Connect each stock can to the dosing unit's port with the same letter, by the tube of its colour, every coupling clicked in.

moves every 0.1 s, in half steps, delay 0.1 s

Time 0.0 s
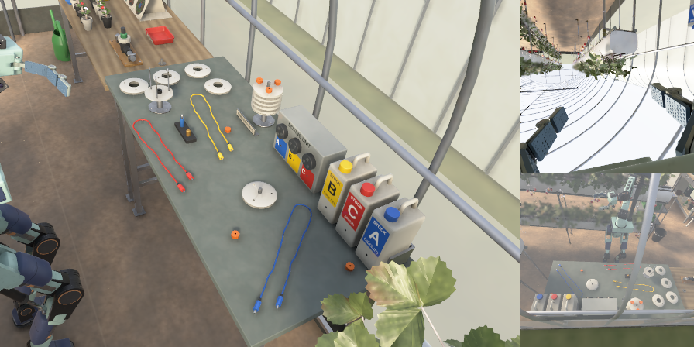C543 R403625424574512434562525575138e265612454

hold
B501499500
B503496500
B506492499
B509488498
B512484498
B515480498
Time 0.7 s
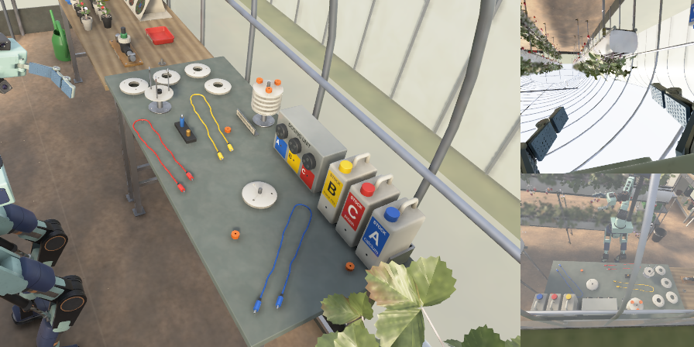C543 R406625422574512434562525574138e268612453

B518476498
B520474497
B521471497
B524468496
B525466496
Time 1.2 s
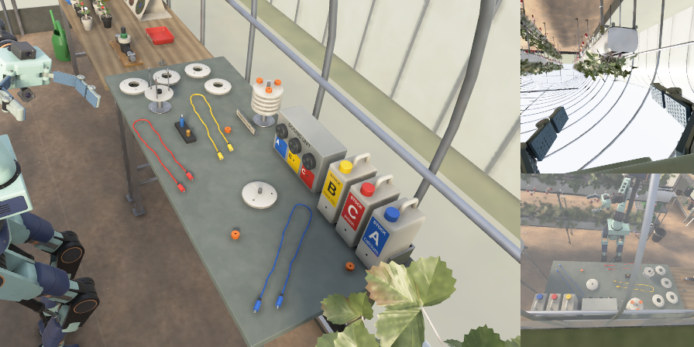C543 R421625416574512433563525574138e284612448

B526465496
B527464496
B528463496
B529462496
B528463496
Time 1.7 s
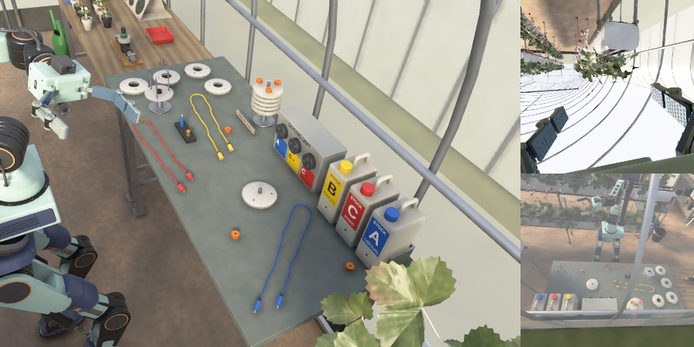C543 R444625406573512432564525573138e307612440

B528463496
B528463496
B527464496
B525466496
B523469497
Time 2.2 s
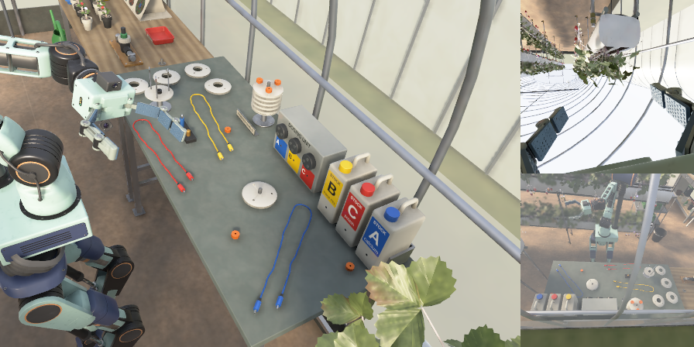C543 R467625395571512431565525572138e331612431

B521471497
B519475497
B517478497
B515481498
B512484498
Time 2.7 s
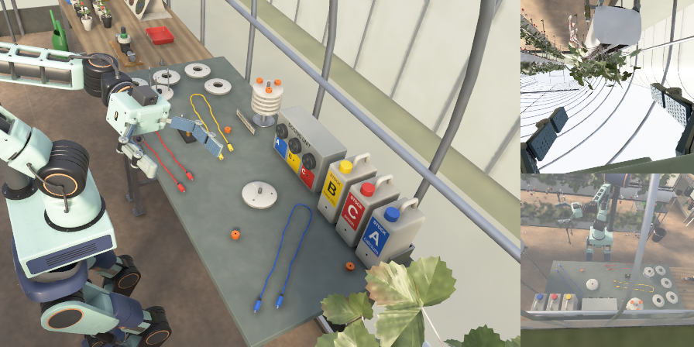C543 R484625386571512430566525571138e348612424

B509488499
B506492499
B503496500
hold
hold
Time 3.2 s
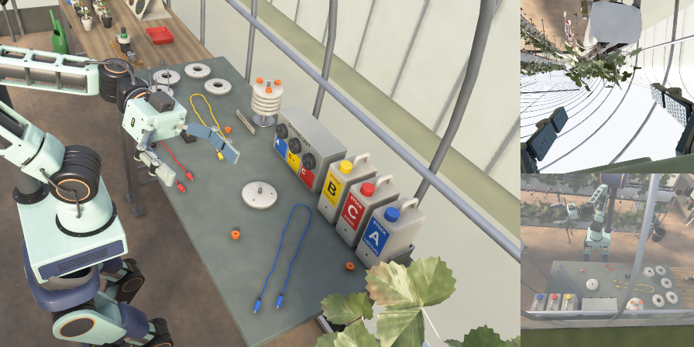C543 R491625383570512430566525571138e355612422

hold
hold
hold
R500502498502500498500
R500508494508504497500
R501514486516506495500e511494493
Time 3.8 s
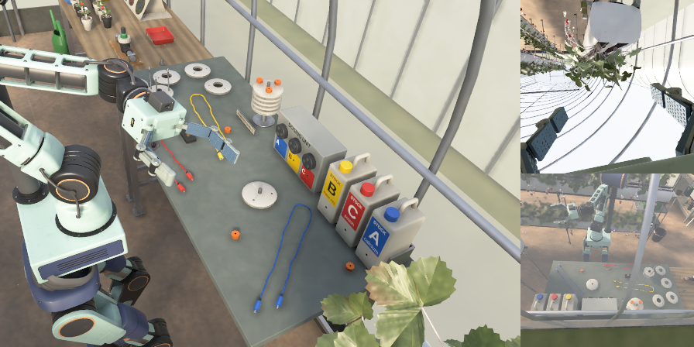C543 R490625383570512430566524571138e355612421

R502520480523508494500e513492487
R500528474531512490500e519488485
R500538472537518487500e525484484
R501546468543522485500e531482482
R499554466549528484500e536480481
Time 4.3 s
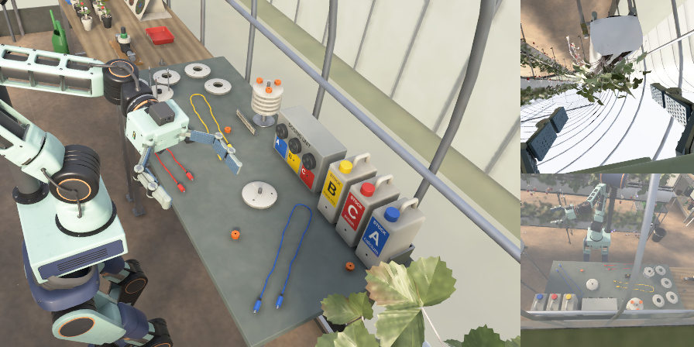C543 R491632377564524427575501567138e359609418

R495560467553534484500e540480481
R492566469556540482500e546478482
R488572471558546481500e550476482
R482578476558554481500e553476484
R477578484558562483500e559476487
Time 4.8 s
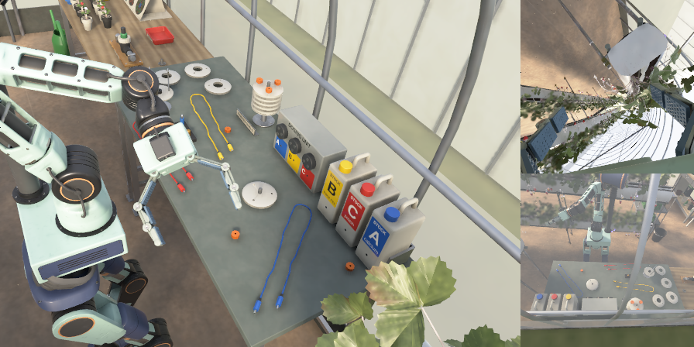C543 R489649369546553428588461527138e370603413

R475574492556570482500e563478489
R472570500551576484500e565478495
R467566509545584484500e568478499
R466556519541590485500e568480505
R466544527535594489500e569482512
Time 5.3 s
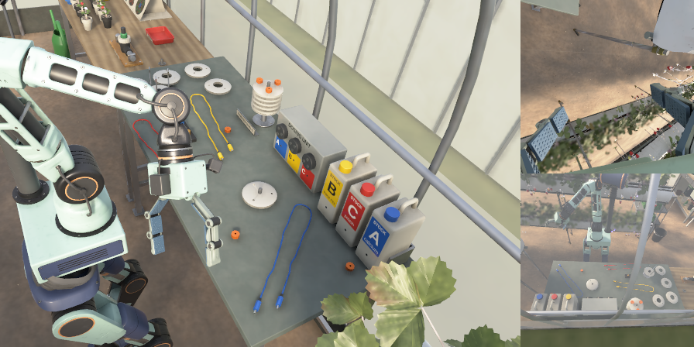C543 R481669367511581443569452445138e387597411

R471530534527596490500e567484517
R487516537515594487500e564486527
R516500531498582480500
R546490522482568472500
R565492515472556470500
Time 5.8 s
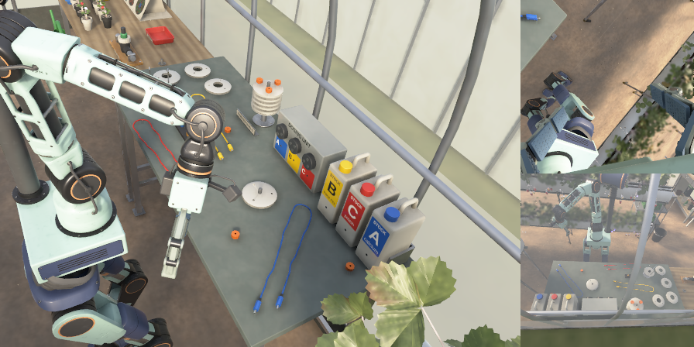C543 R477676376483592464492462408138e405593418

R573504514472552468500
R575516518475548466500
R573526518479544466500e563506541
R571538518483542467500e564510529
R571550516487544465500e571514522
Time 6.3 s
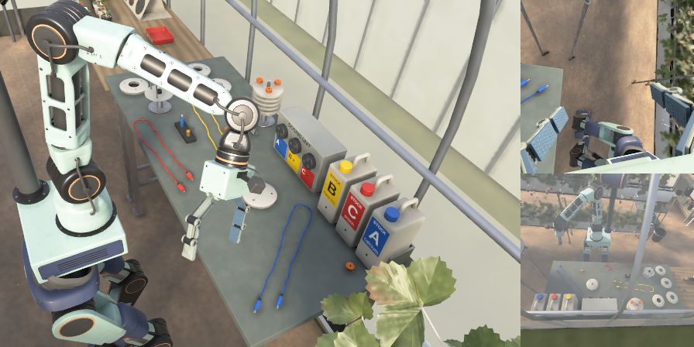C543 R496677380488586450439454436138e423593433

R569558520491542467500e569516516
R559562519494540469500e565518509
R551568516498536472500e560520503
R547572518500534474500e556522498
R541570517502534476500e553522494
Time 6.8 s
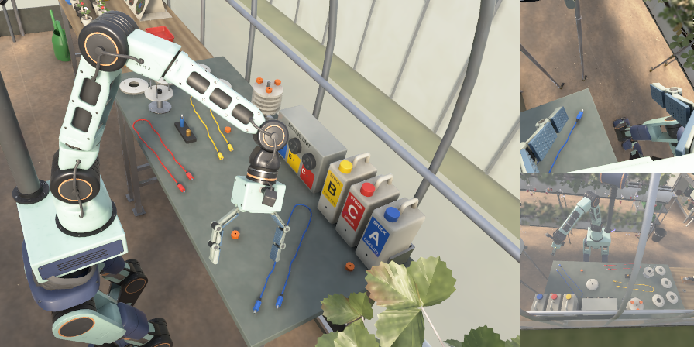C543 R513693385490584447409471471138e442598437

R535570519504532478500e549522490
R529568518504530480500e543522487
R525564516505528482500e539520485
R521556516505526484500e533518485
R517550515505522486500e527516486
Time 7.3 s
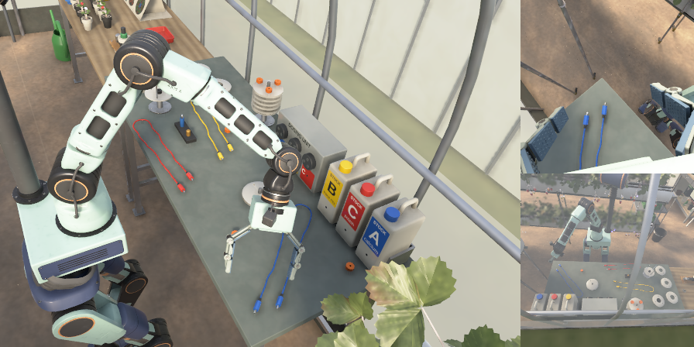C543 R523712390490587452401490501138e457604434

R513542513507518489500e521514488
R509536511507516491500e517512487
R507528509505514492500e513510489
R506518506502510494500e509508493
R502510504
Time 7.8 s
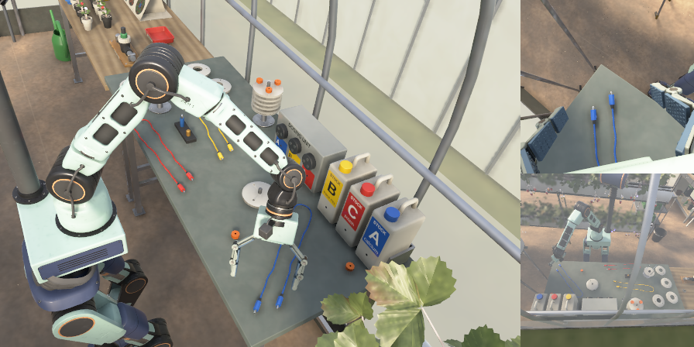C543 R526724393491590457402499519138e463609431

hold
R500500500
hold
hold
R500512500500504500460
R500526500500506500460
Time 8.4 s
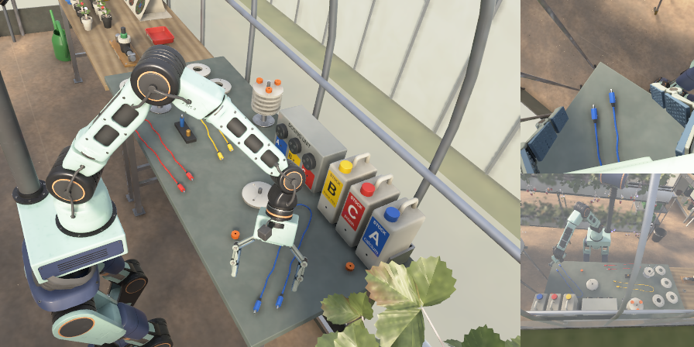C543 R527725394491590458402500521138e463609431

R500536502500508500460
R498542502500508500460
R498544502500508500460
R498546500500506500460
R500546500500506500460
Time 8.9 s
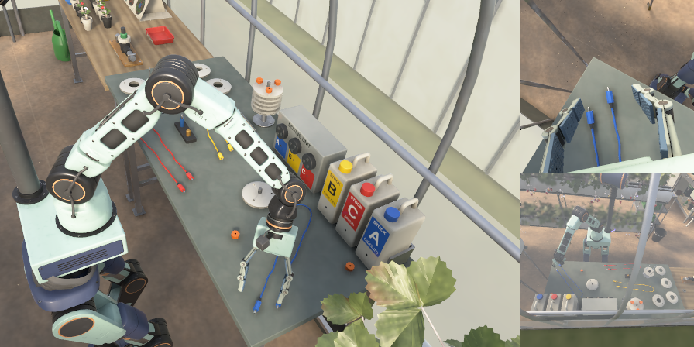C543 R526736394488590459404500529082e470614431

R500544500500506500462
R500538502500504498500
R500530502500504498500
R500520500
R500514500
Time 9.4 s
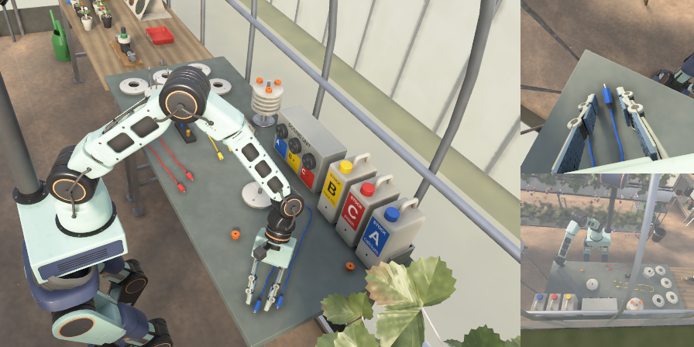C543 R526746394486590459406500533036e476620432

hold
hold
R500508500502500500490
R500508500502500500490
R500508500500498500490
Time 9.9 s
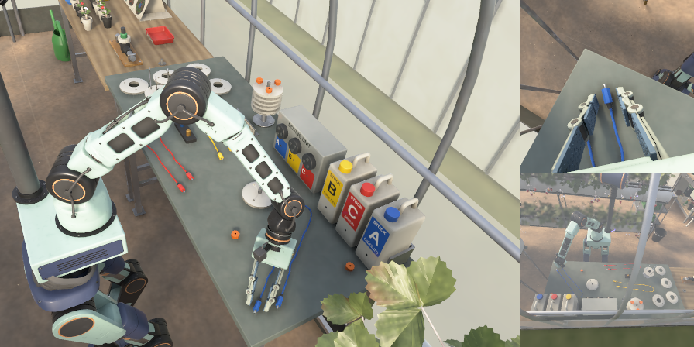C543 R526746394486591460406500533032e476620432

R498508500500498500480
hold
hold
R502506500500500500500
hold
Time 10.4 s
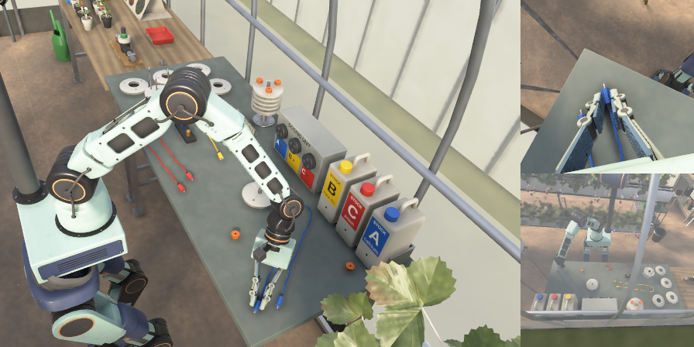C543 R526746394486590460406500533014e476620432

hold
hold
R502498500500496500500
R504482500500490500500
R508462503500480500500e475472492
R514446505500470500500
